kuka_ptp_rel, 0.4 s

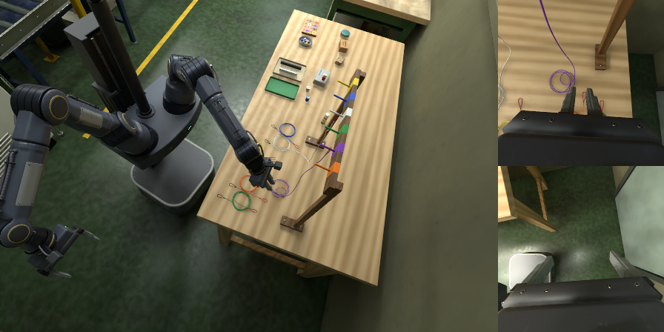R joints 28 8 -39 84 18 66 -79, 306 -598 224, 34 4 -94, 10 -99 0, 110. L joints -44 64 -33 58 -11 46 42, 674 -32 148, 52 10 -85, 16 -99 -2, 19. Torso joints 458. Camera 729 -442 1080, -17 42 -89, 85 53 9

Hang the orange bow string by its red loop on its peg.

L: PTP_REL {A1 8.91, A2 7.70, A3 8.17, A4 -15.22, A5 6.26, A6 17.05, A7 -6.78}
